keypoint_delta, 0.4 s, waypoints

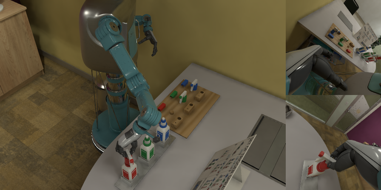R -73 1054 739, 0 100 0, -96 0 -27, 10, tips 15 35 124, 21 58 125, 4 61 125. L 17 1097 1598, -46 22 -86, -77 -58 27, 96, tips 15 12 123, 21 -106 124, 4 -106 125. Base. Camera 1281, -1 69 72, 100 1 0

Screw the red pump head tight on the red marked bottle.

R500488500504500508497500492t500497500i500504500m500504500 L500501500500499500501498498 B499500500
